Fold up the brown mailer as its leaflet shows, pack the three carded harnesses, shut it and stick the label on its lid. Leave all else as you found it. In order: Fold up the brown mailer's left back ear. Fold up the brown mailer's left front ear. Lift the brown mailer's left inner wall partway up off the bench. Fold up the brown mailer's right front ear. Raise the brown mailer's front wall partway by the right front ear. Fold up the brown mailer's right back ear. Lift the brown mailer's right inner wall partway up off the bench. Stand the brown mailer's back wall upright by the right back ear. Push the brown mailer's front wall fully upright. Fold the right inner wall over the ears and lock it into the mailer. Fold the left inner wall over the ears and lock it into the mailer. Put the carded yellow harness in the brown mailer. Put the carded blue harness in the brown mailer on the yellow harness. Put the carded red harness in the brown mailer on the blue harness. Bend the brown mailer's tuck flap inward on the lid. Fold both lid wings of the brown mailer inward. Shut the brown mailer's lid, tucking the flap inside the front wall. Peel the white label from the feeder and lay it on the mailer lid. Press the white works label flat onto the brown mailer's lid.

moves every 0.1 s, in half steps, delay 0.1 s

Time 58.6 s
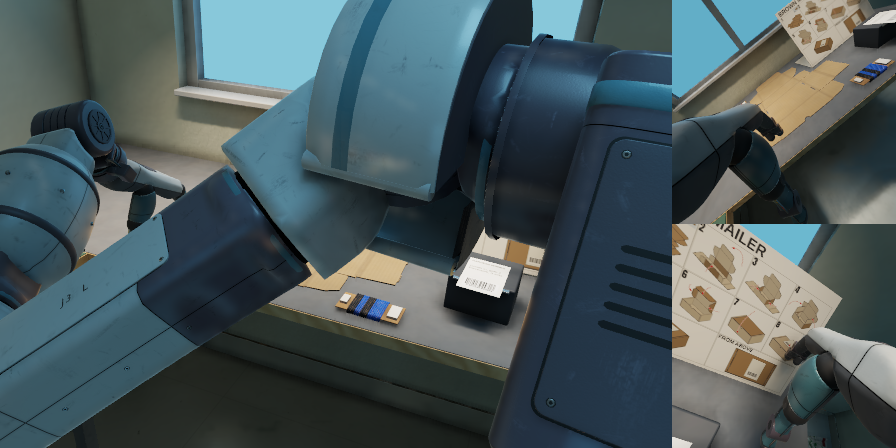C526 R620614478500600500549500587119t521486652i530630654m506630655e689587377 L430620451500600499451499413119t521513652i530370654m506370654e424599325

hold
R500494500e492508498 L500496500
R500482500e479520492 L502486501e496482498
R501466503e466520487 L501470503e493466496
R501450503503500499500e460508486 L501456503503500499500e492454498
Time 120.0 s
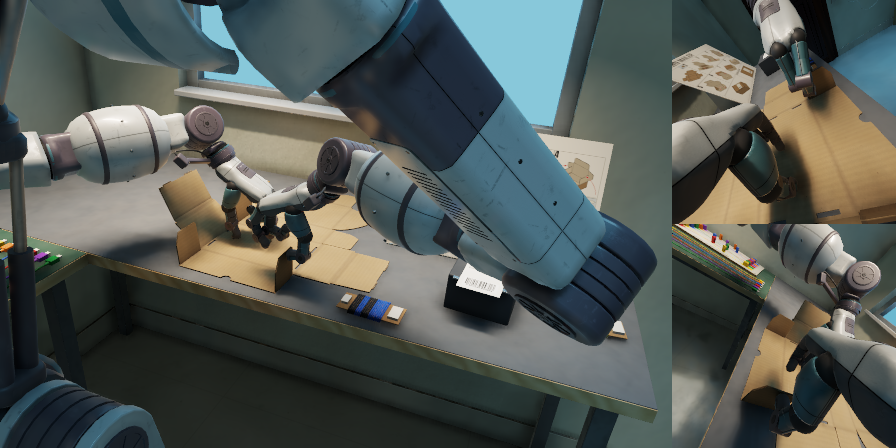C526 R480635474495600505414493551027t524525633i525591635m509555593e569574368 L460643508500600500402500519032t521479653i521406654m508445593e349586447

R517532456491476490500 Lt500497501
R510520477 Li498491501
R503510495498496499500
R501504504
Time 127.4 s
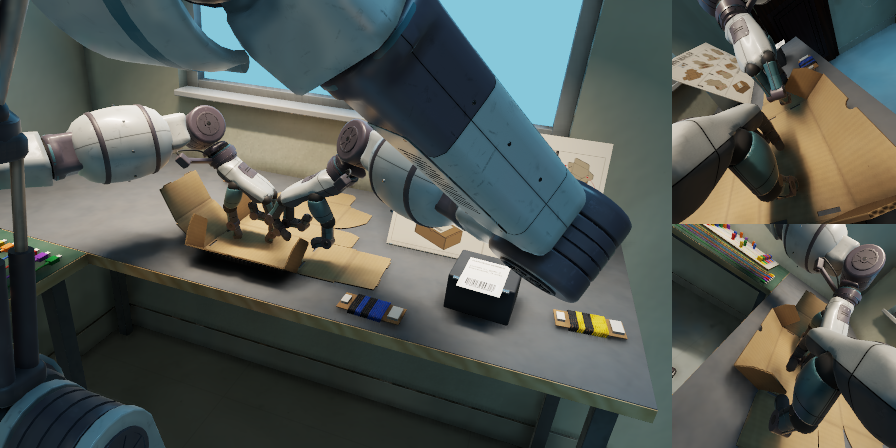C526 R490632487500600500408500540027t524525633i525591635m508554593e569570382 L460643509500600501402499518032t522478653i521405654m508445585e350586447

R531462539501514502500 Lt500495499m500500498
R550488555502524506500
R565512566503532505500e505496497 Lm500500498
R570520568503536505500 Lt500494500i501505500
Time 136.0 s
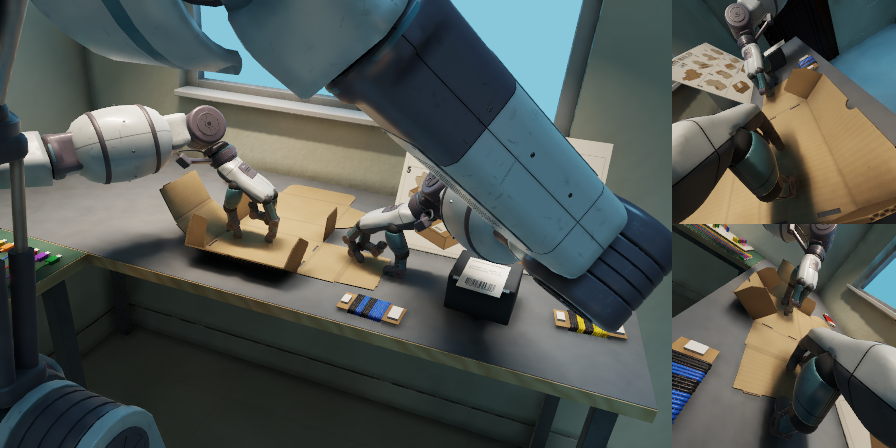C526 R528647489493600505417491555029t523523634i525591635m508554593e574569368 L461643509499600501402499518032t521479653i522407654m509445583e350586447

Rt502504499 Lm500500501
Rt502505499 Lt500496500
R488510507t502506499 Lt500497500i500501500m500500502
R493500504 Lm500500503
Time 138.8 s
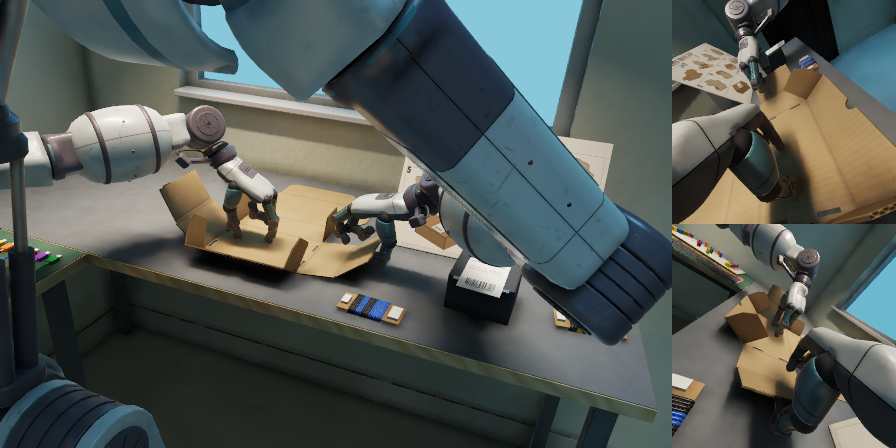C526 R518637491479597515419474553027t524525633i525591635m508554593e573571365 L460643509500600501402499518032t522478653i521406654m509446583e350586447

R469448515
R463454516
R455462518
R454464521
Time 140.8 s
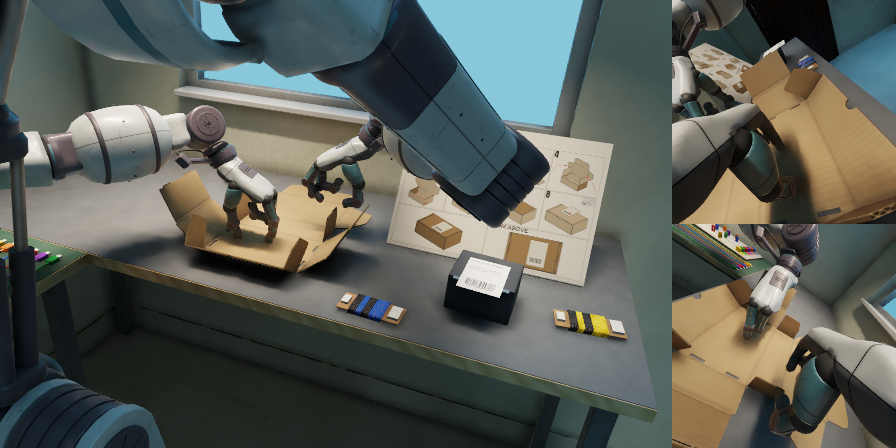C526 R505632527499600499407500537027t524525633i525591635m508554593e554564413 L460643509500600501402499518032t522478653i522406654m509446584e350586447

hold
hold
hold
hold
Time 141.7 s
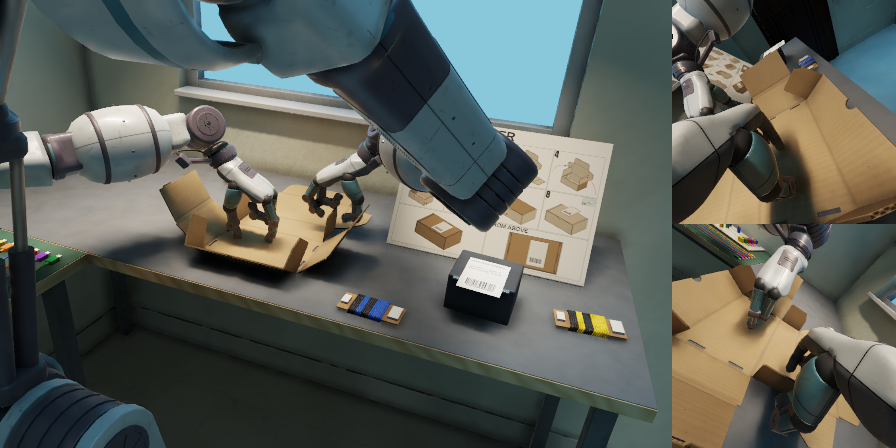C526 R506638527500600500407500537023t524527633i525588635m508554593e552566413 L460643509500600501402499518032t522478653i522406654m509446584e350586447

R501510502i501496500
R501510504t500502500i501496500
Rt500502500i500496500
Rt500503500i500496500
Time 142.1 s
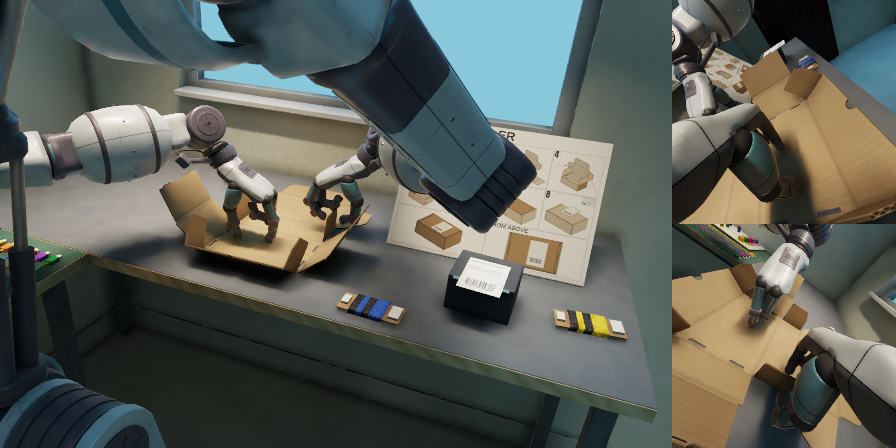C526 R506640527500600500407500537017t524532633i526583635m508554593e552566413 L460643509500600501402499518032t522478653i522406654m509446584e350586447

Rt500503500i500496500
R501506504t500503500i501496500
Rt500503500i501496500
Rt500503500i501496500
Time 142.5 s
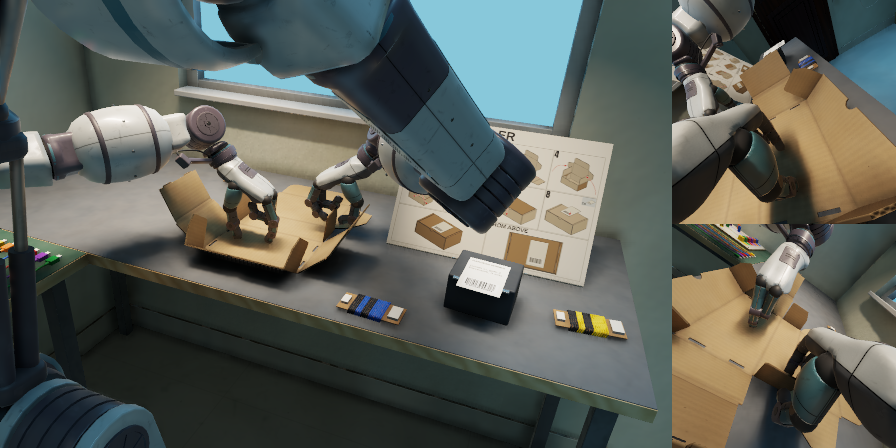C526 R506640527500600500407500537011t524535633i526578635m508554593e551566413 L460643509500600501402499518032t522478653i522406654m509446584e350586447

R501504502t500504500i500496501
Ri500496501
Rt500504500i500495500
Rt500504500i501495500
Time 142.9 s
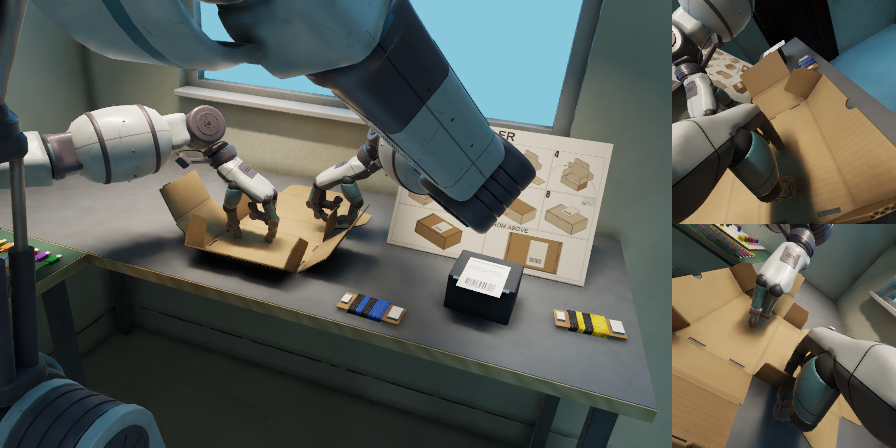C526 R506640526500600500407500537004t524539633i527573636m508554593e551566413 L460643509500600501402499518032t522478653i521406654m509446584e350586447

Rt500504500i501495500
Rt500504500i501495500
Rt500504500
Rt500504500i500498500
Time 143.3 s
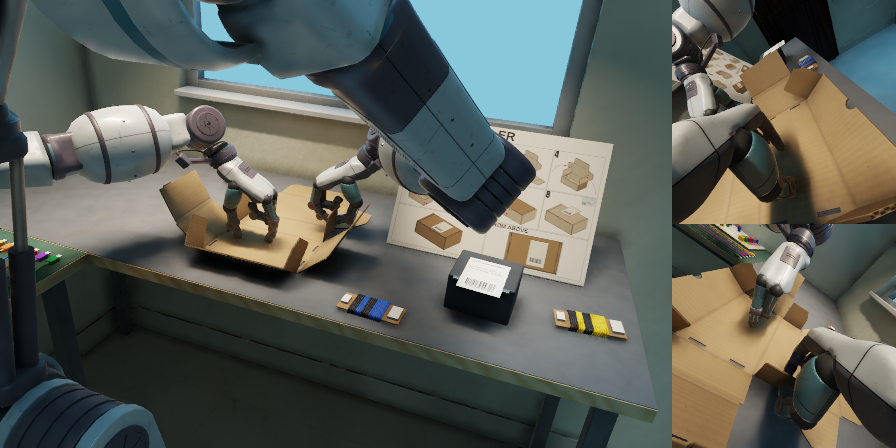C526 R506640526500600500407500537000t524543633i528567636m508554593e551566413 L460643509500600501402499518032t522478653i522406654m509446584e350586447

Rt500503498i500497498
Rt501509495i501490494m500500497
R498498499500500500500t502515491i503484489m500499496
R494488491504500499500t502517491i504483489
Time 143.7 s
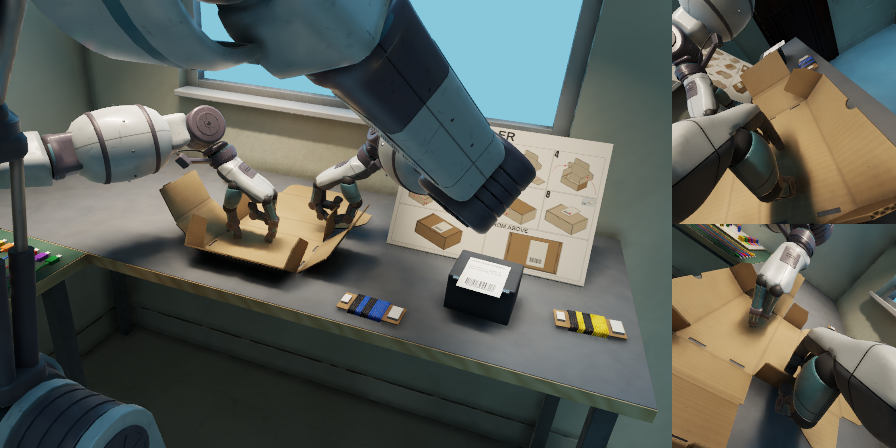C526 R505640526500600500407500537000t524545633i528566636m508554592e551566413 L460643509500600501402499518032t522478653i521406654m509446584e350586447

R491482482506500498500t502517491i504482489m500500496
R491478473507500496500i504482488m500500496
R487478466507500496500m500500496
R481478460509500495500m500500496
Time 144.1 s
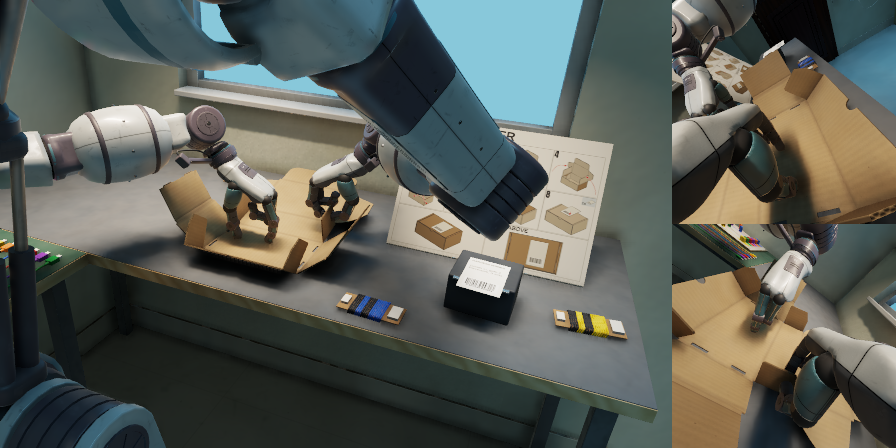C526 R504637523502600504407500537000t524547633i528565636m509554587e555567408 L461643508500600500402500518032t521478653i522406654m509446584e350586447

R479484454510500497500
R478492450510500497500i504482487m500500496
R478504450510500497500
R479512452509500495500m500501497
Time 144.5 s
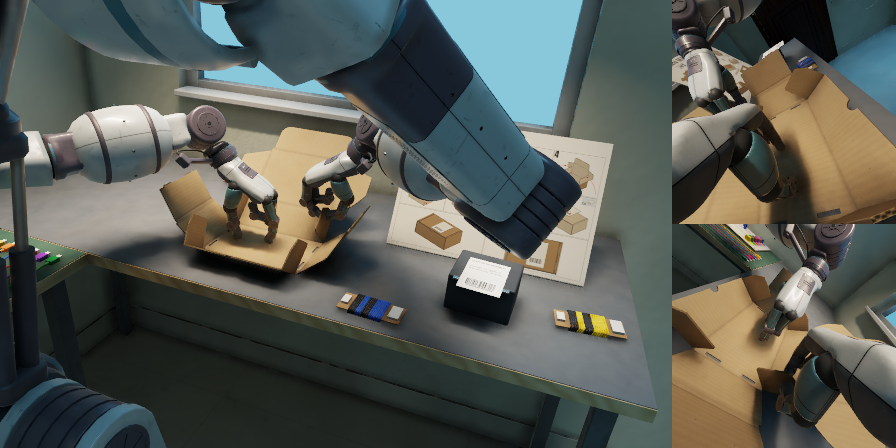C526 R501633515505599512407500537000t524547633i528565636m509554583e562568398 L461643508499600500402499519032t521479653i522407654m509446584e350586447

R480518458507498496500
R484522465506498498500e516506467
R489522474504498499500m500501498
R490524480504500499500
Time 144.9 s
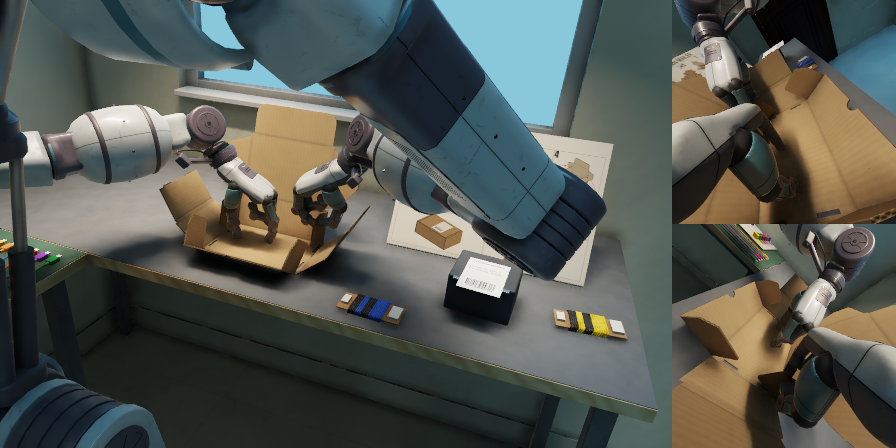C526 R498634507507598518407500537000t524547633i528565636m509555580e565569390 L461643508500600500402499519032t521479653i522407654m509446584e350586447

R493526489
R497528497
R499530504
R501534504
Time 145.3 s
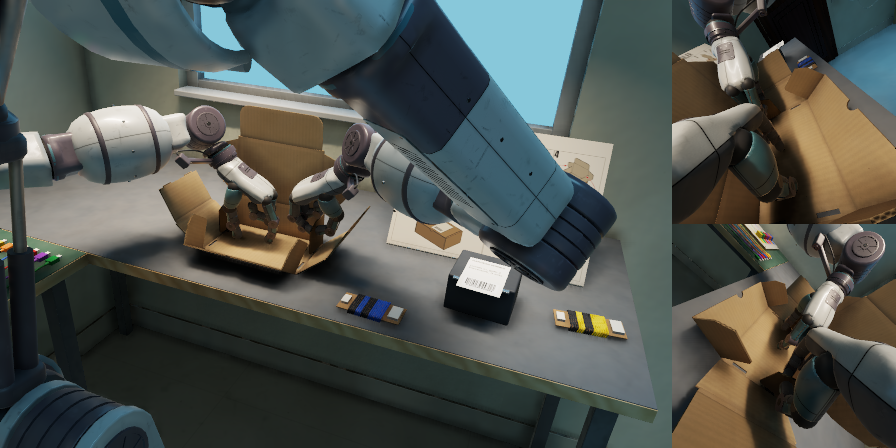C526 R496637504508597521407499537000t524546632i528565635m509556578e566570387 L460643508500600501402500519032t521478653i522406654m509446584e350586447

R501534504 Li500503500m500500501
hold
Li500502500
Ri503484490 Lt501498500m500500501
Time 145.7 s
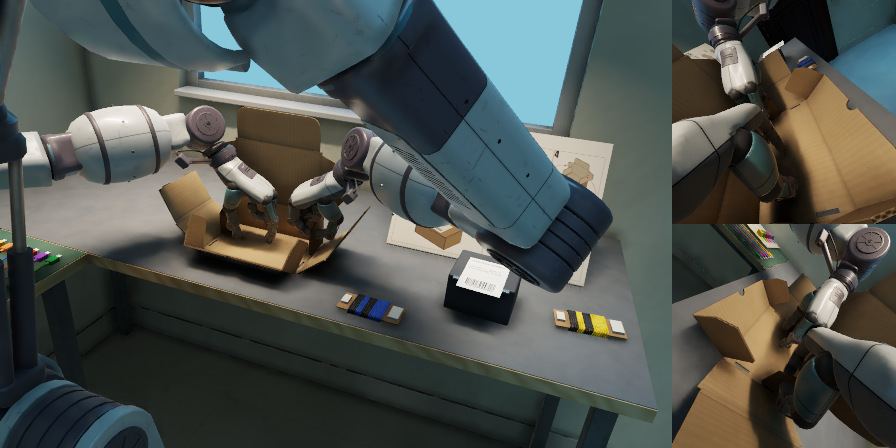C526 R496639504508597521407499537000t524546632i528564635m509556577e566571387 L460643508500600501402499518030t520478653i522408654m509446585e350586447

Li500499501m500500502
Lt501500501
Lm500500502
Lm500500502
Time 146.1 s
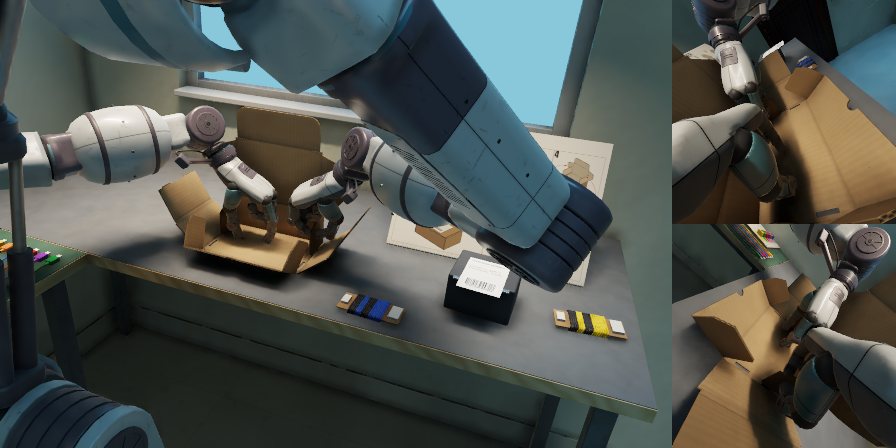C526 R496639505508597521407500537000t524546632i528564635m509556577e566571387 L460643508500600501402500518029t521476652i522409654m509446586e350586447

Lm500500502
Lt501501500m500500502
L496534499
L496502499t501505501i500494501m500500502
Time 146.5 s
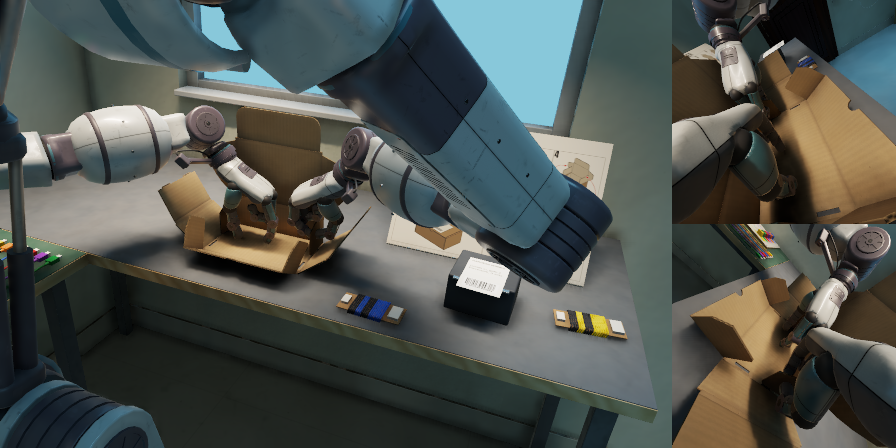C526 R496639505508597521407500537000t524546632i528564635m509556577e566571387 L460643508500600501402500518028t521476653i522409654m509446589e350586447

L495466497498496501500t501513501i499485501m500500503
L494434493499486498500t501518500i500481500
L493420487501474496500t500514500m500500502
L488436478498466494500
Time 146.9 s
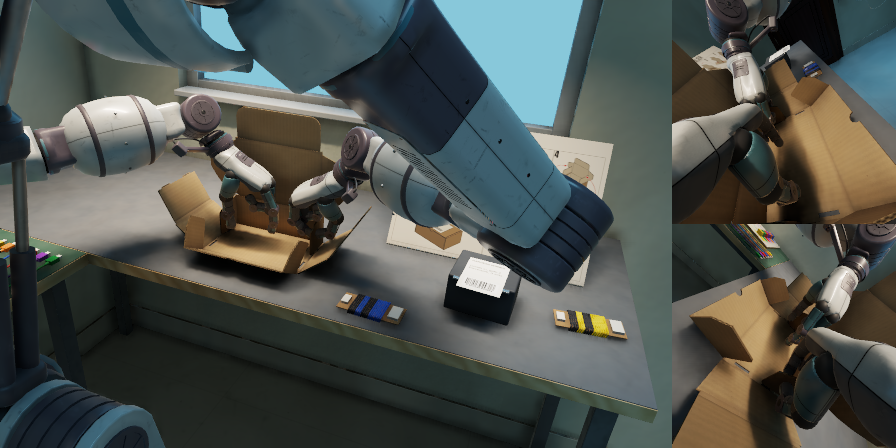C526 R496639505508597521407500537000t524546632i528564635m509557577e566571387 L459634507501600501401500513051t521490653i521393655m508446592e347586447

L485450475498462494500
L486456477498460494500t500501500i500499500
L488458476498460494500
L489458476498460494500
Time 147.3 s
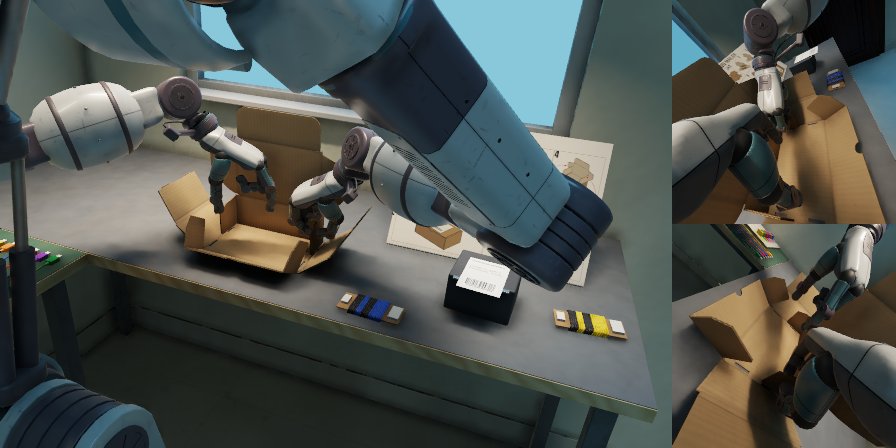C526 R496639505508597521407500537000t524546632i528564635m509556577e566571387 L457622503504600501401504486058t521495653i522389654m508446593e338586441

R502520499 L488460478499464496500
L492478486499476498500
hold
L500508500
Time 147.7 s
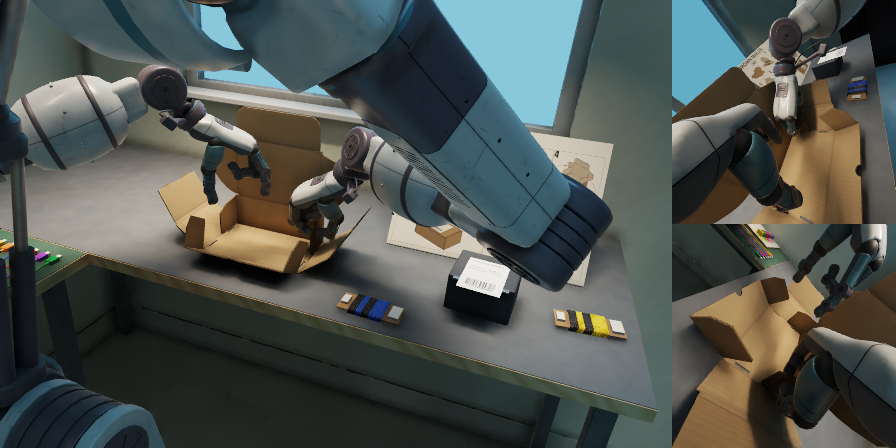C526 R496639505508597521407500537000t524546632i528564635m509556577e566571387 L455615499507600503406507465058t521496653i522389654m508446593e334589434

hold
hold
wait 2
L501508498
hold
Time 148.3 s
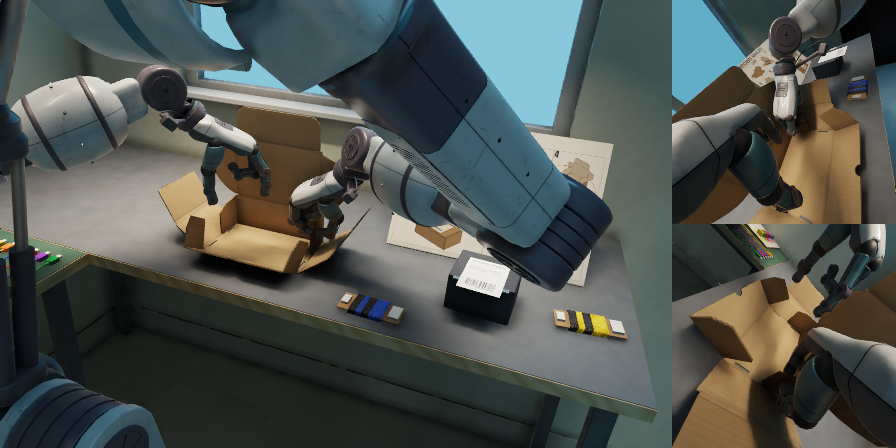C526 R496639505508597521407500537000t524546632i528564635m509556577e566571387 L455615499506600503406507466058t521496653i522389654m508446593e334589433

L499508498
hold
hold
hold
Lt498506501i507513501m500503503
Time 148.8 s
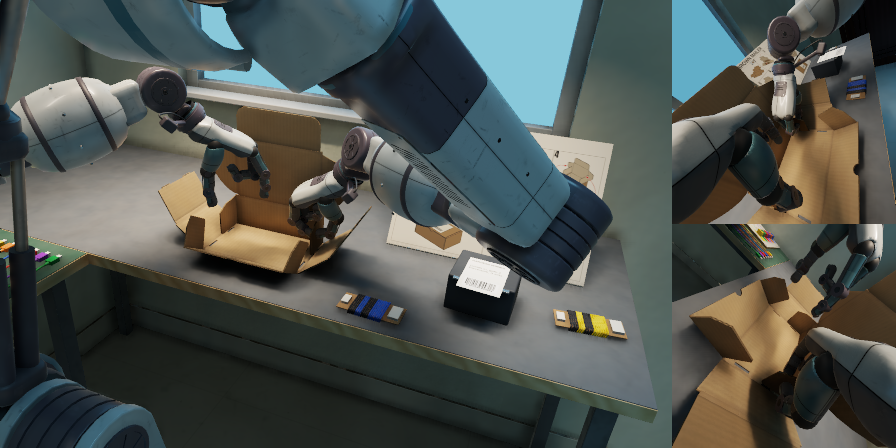C526 R496639505508598521407500537000t524546632i528564635m509556577e566571387 L455616499506600503406507466058t521496653i522389654m508446593e334589433

Lt498507501i507516501m499497509
Lt498509500i506516500m499497509
Lt498512497i503512499m499496509
Li501508499m500495509
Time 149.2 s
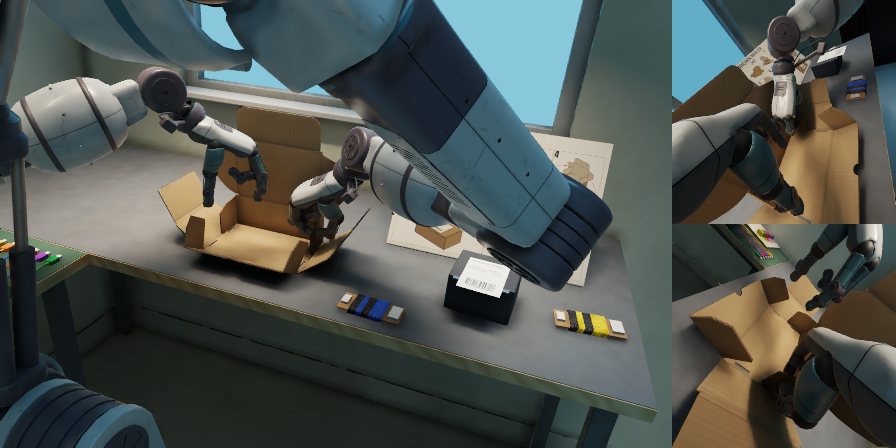C526 R496639505508598521407500537000t524546632i528564635m509556577e566571387 L455616499506600503406507466059t519505654i529406655m508444601e334589433

Lt499507498m500495509
Lm500494509
Lm499493509
Lm499493509
